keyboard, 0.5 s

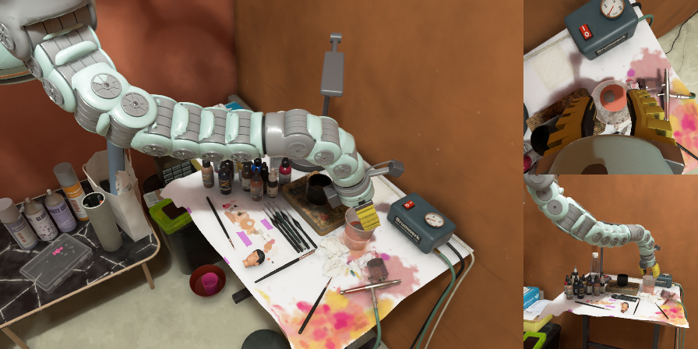R 217 610 528, 41 91 8, 19 0 -98, 44. Camera 1406, 0 69 72, 100 0 0

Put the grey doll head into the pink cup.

> a15 r30 z40
